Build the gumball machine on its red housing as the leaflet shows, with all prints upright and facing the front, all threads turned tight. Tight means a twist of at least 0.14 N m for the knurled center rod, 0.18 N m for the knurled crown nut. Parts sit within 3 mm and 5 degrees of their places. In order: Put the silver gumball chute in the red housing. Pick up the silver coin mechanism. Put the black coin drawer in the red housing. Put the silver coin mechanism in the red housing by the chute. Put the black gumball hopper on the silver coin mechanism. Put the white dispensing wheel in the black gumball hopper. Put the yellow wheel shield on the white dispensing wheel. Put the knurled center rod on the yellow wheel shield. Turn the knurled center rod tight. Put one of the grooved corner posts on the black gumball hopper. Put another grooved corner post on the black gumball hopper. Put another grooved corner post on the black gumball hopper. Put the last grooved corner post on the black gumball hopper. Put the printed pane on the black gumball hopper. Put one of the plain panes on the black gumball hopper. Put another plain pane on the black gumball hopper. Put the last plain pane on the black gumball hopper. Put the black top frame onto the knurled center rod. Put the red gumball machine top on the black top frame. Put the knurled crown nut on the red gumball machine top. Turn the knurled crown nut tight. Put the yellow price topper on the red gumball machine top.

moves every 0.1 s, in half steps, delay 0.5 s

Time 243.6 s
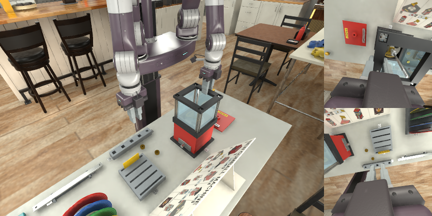C539 R469608370500600500424500435017e466490405 L549614422500600501426500433026e542499459

hold
hold
hold
L501492504
L502470506
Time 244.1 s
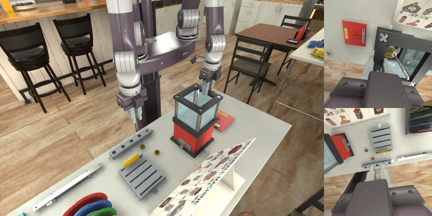C539 R469608370500600500424500435017e466490405 L549615422500600501426500433026e542499459

L506450511
L530452529500498500503
L558474553500498500505
L581504568500496500500
L591530577502496499503
